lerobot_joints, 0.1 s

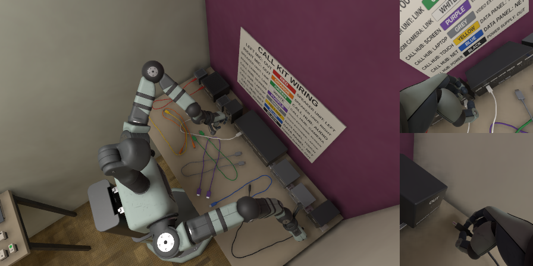R joints 97 2 -6 68 29 -7 78, 603 -375 35, 27 4 -96, 12 -99 -1, 2, tips 15 28 90, 16 47 91, 6 38 53, -8 36 47. L joints 134 41 35 130 47 28 9, 476 217 205, 8 -19 -98, -94 -33 -1, 10, tips 14 -23 91, 15 -55 92, 6 -37 62, -9 -34 55. Torso joints 812. Base. Camera 238 -322 1411, 9 41 -91, 91 -39 -9
{"right_j1.pos": 97.4, "right_j2.pos": 1.6, "right_j3.pos": -5.6, "right_j4.pos": 68.3, "right_j5.pos": 28.8, "right_j6.pos": -7.1, "right_j7.pos": 78.0, "right_grip.pos": 3, "right_thumb_x.pos": 14.8, "right_thumb_y.pos": 27.6, "right_thumb_z.pos": 89.9, "right_index_x.pos": 16.1, "right_index_y.pos": 46.8, "right_index_z.pos": 91.3, "right_middle_x.pos": 5.6, "right_middle_y.pos": 38.1, "right_middle_z.pos": 53.0, "right_ring_x.pos": -8.2, "right_ring_y.pos": 35.6, "right_ring_z.pos": 47.5, "left_j1.pos": 134.1, "left_j2.pos": 41.3, "left_j3.pos": 35.3, "left_j4.pos": 130.0, "left_j5.pos": 47.3, "left_j6.pos": 27.5, "left_j7.pos": 9.2, "left_grip.pos": 13, "left_thumb_x.pos": 14.1, "left_thumb_y.pos": -23.3, "left_thumb_z.pos": 90.6, "left_index_x.pos": 14.7, "left_index_y.pos": -55.4, "left_index_z.pos": 91.9, "left_middle_x.pos": 5.5, "left_middle_y.pos": -36.9, "left_middle_z.pos": 62.2, "left_ring_x.pos": -8.8, "left_ring_y.pos": -34.3, "left_ring_z.pos": 54.9, "t1.pos": 811.8, "forward.pos": 0.0, "left.pos": 0.0, "turn_left.pos": 0.0}

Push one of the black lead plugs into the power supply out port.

{"right_j1.pos": 95.7, "right_j2.pos": 1.3, "right_j3.pos": -5.9, "right_j4.pos": 63.4, "right_j5.pos": 29.4, "right_j6.pos": -11.1, "right_j7.pos": 77.0, "right_grip.pos": 0, "right_thumb_x.pos": 15.8, "right_thumb_y.pos": 34.8, "right_thumb_z.pos": 87.2, "right_index_x.pos": 17.0, "right_index_y.pos": 40.0, "right_index_z.pos": 87.7, "right_middle_x.pos": 5.6, "right_middle_y.pos": 38.1, "right_middle_z.pos": 52.9, "right_ring_x.pos": -8.2, "right_ring_y.pos": 35.2, "right_ring_z.pos": 47.7, "left_j1.pos": 134.2, "left_j2.pos": 41.4, "left_j3.pos": 35.3, "left_j4.pos": 130.1, "left_j5.pos": 47.4, "left_j6.pos": 27.6, "left_j7.pos": 9.2, "left_grip.pos": 13, "left_thumb_x.pos": 14.2, "left_thumb_y.pos": -23.4, "left_thumb_z.pos": 90.6, "left_index_x.pos": 14.7, "left_index_y.pos": -55.3, "left_index_z.pos": 92.0, "left_middle_x.pos": 5.5, "left_middle_y.pos": -37.0, "left_middle_z.pos": 61.4, "left_ring_x.pos": -8.8, "left_ring_y.pos": -34.3, "left_ring_z.pos": 55.0, "t1.pos": 811.8, "forward.pos": 0.0, "left.pos": 0.0, "turn_left.pos": 0.0}
